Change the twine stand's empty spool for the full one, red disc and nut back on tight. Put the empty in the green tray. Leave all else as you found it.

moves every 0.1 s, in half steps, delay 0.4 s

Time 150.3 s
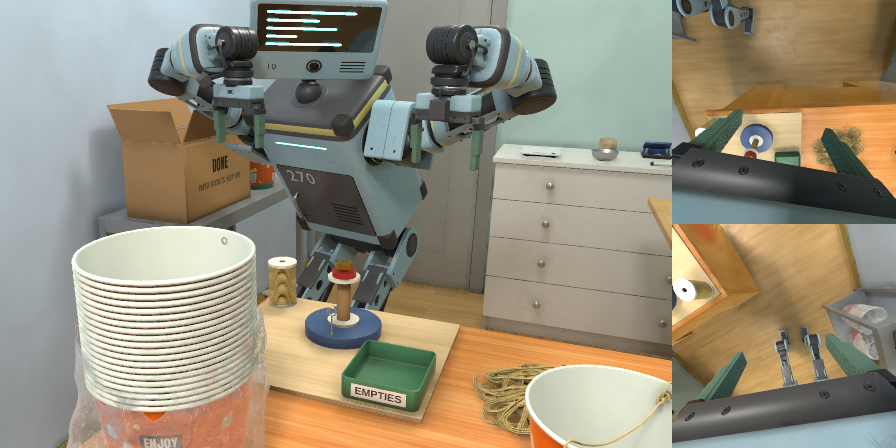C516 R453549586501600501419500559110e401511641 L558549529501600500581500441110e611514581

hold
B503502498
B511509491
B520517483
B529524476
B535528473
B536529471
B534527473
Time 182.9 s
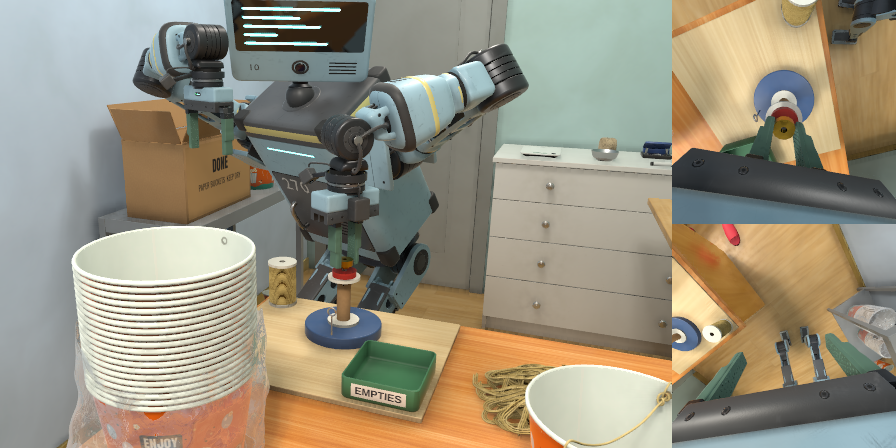C516 R441549563501600501428500569110e397511625 L511586492500600500572500570027e576508525

L500500500500476500500
hold
hold
L500486500
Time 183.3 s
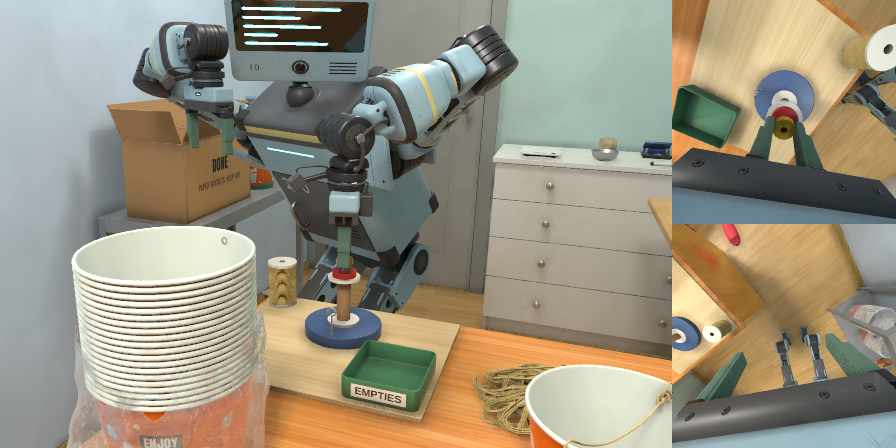C516 R441549563501600501428500569110e397511625 L511586492500600500501500600027e572500529

L504476500
L518480493
L537496484
L556522473
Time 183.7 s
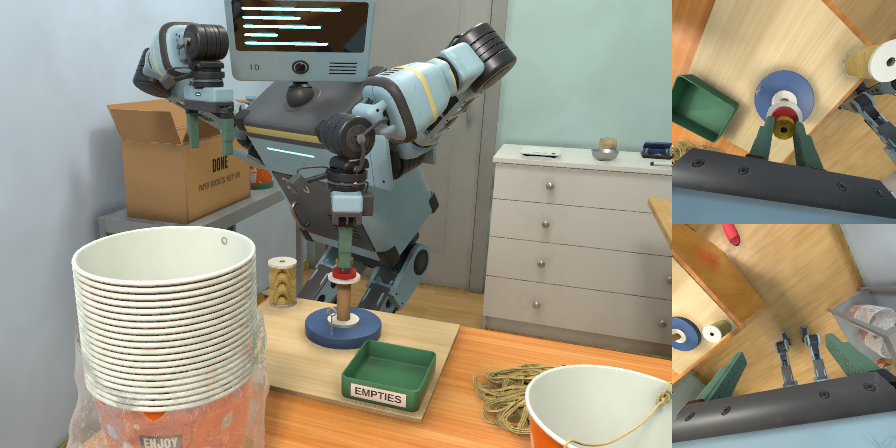C516 R441549563501600501428500569110e397511625 L511585492500600500496500600027e571499529

L570548466
L574564466
L568572470
L558580473
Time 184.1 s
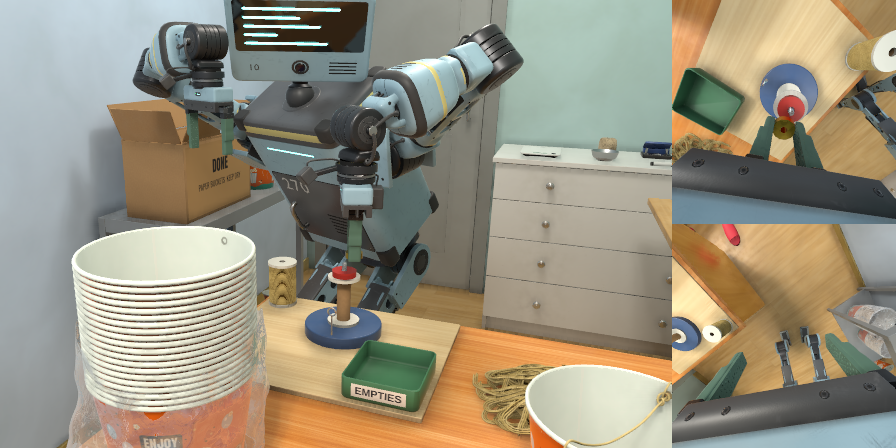C516 R441549564501600501428500569110e397511625 L516583490500600500496500600027e575500531

L549584477
L535582484e505534480
L519572491
L506552496
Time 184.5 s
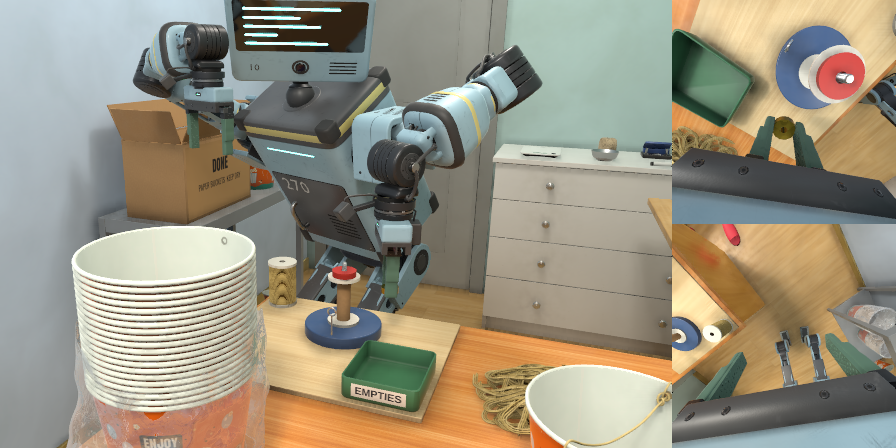C516 R441549563501600501428500569110e397511625 L531597483500600500496500600027e583509530

L502532500
L500514500
hold
hold
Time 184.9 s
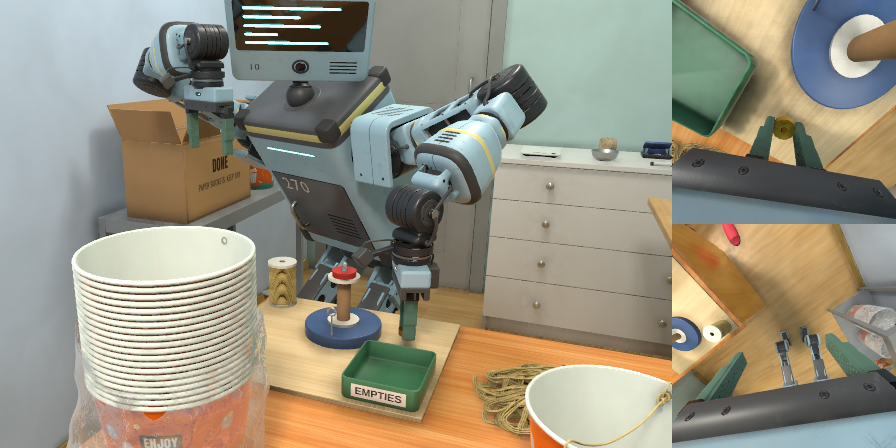C516 R441549563501600501428500569110e397511625 L538614480500600500496500600027e585517525

hold
L500504502500500500515
hold
hold
hold
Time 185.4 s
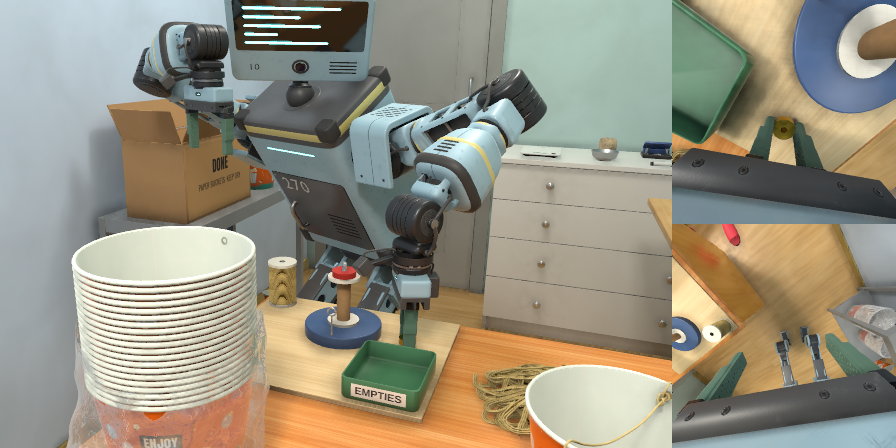C516 R441549564501600501428500569110e397511625 L538617480500600500496500600027e585519524

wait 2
L500480500
L498456500500500500516
L490430505
L477416511
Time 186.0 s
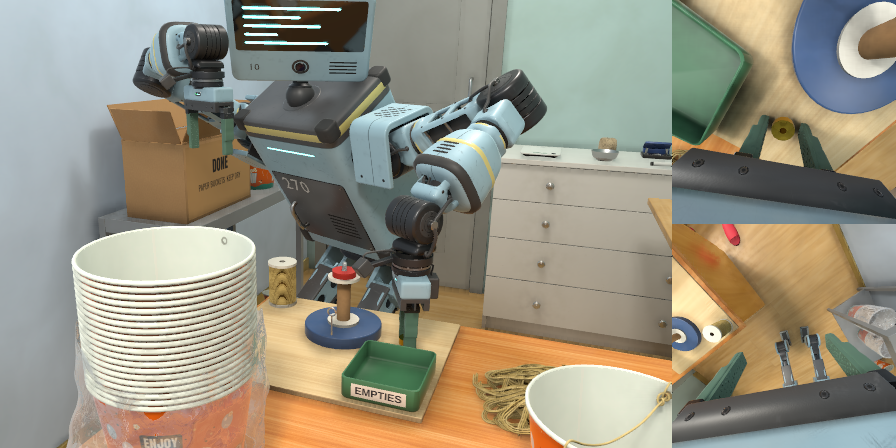C516 R441549563501600501428500569110e397511625 L538617480500600500496500600042e585519524

L461410518
L446416525
L434424530e467454512
L426434534
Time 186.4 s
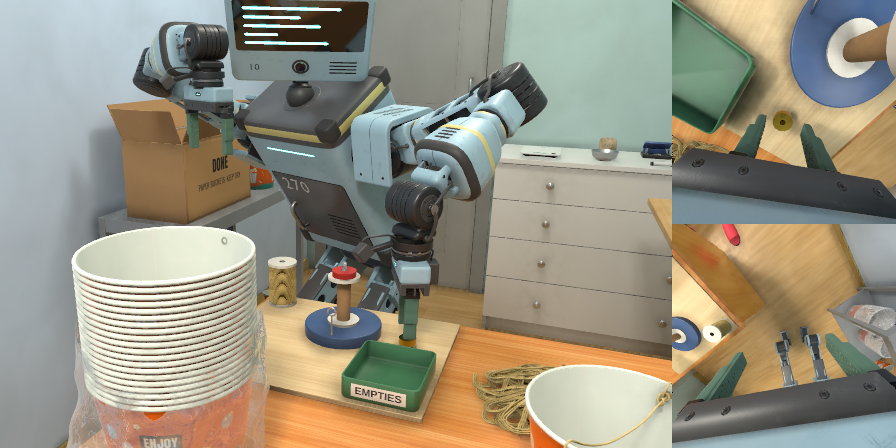C516 R441549563501600501428500569110e397511625 L537608480500600500496500600056e586515527

L424446536
L430460532
L453486521
L477508511
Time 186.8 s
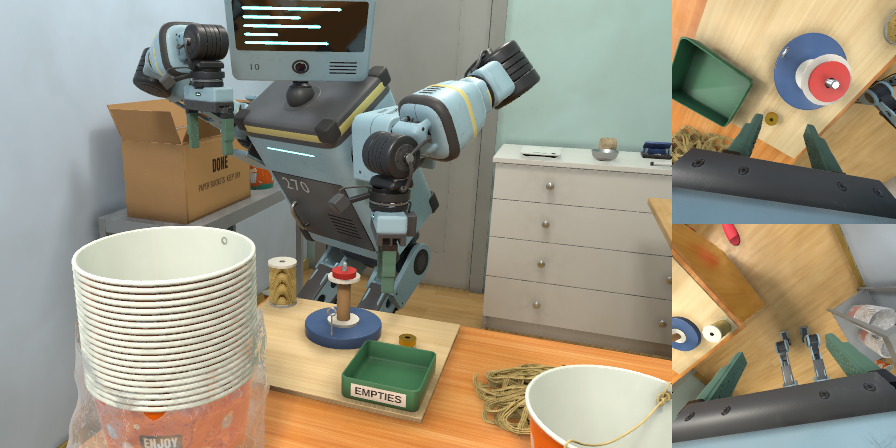C516 R441549563501600501428500569110e397511625 L526590485500600500496500600058e581505531

L492512504
hold
hold
hold
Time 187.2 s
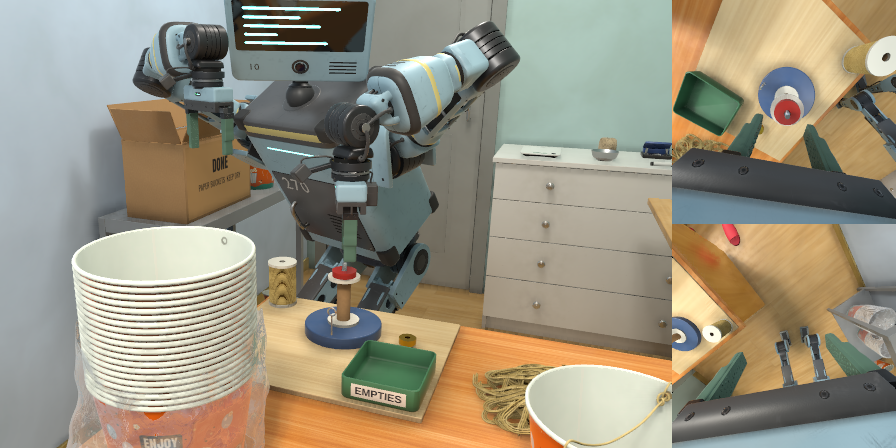C516 R441549564501600501428500569110e397511625 L512582492501600500496500600058e572499531

L502516498
L502532498
L500536500
L500528500
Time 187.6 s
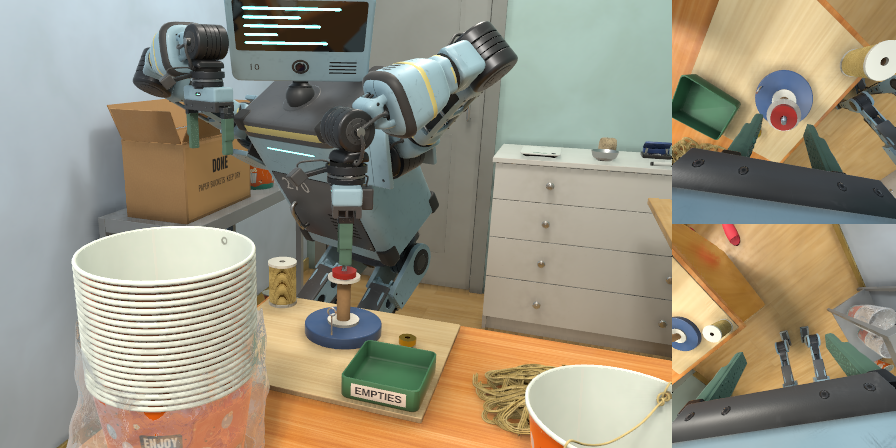C516 R441549564501600501428500569110e397511625 L511583492500600500496500600058e572499530

L500516500
hold
hold
L500500500500500500460
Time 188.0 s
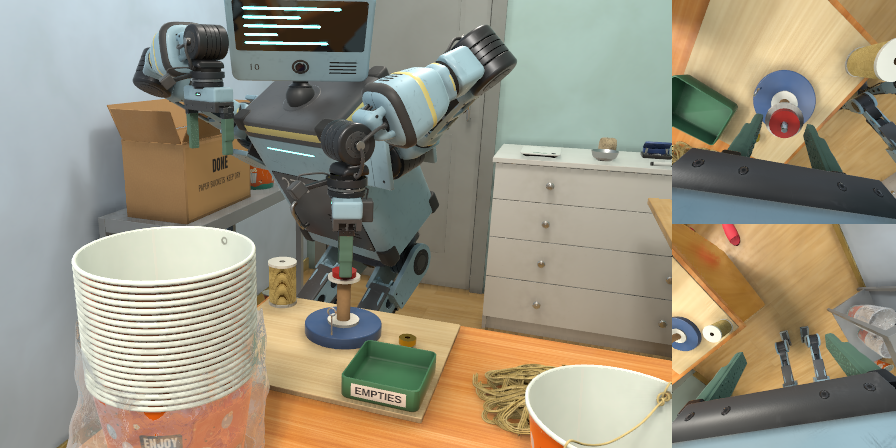C516 R441549563501600501428500569110e397511625 L511589492500600500496500600058e571500528

L500500500500500500460
L500500500500500500460
L500500500500500500461
hold
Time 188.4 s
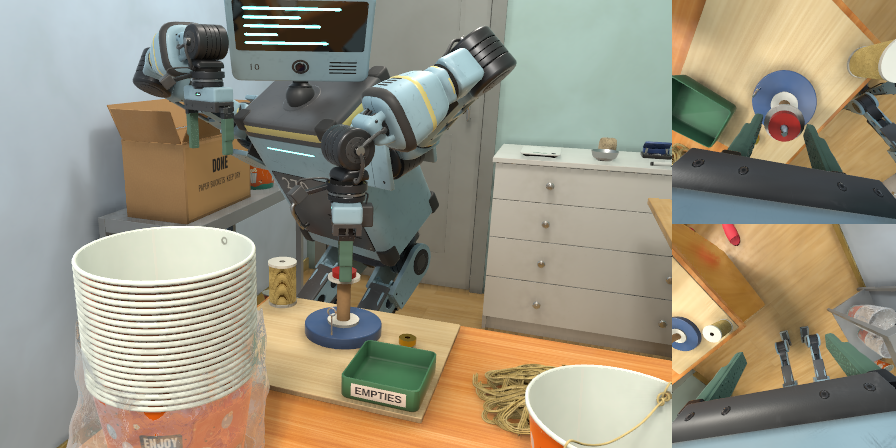C516 R441549563501600501428500569110e397511625 L511590492500600500496500600058e570501528

hold
L500486500
L500470500
L500462500
L498462496
